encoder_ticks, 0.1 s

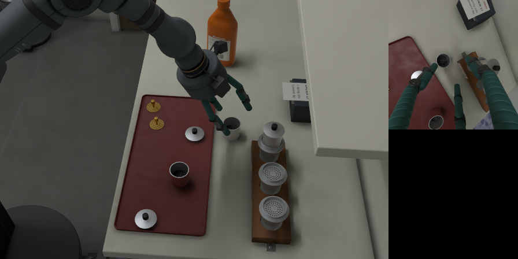R joints 30 -53 50 91 -16 15 105, 707 119 116, 43 13 -90, 87 23 44, 79. Torso joints 815. Camera 673 -662 979, -5 64 -76, 100 7 0
2389,1451,2621,3081,1871,2217,3238,79,815

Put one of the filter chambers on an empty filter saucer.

2376,1441,2654,3071,1883,2181,3227,79,815
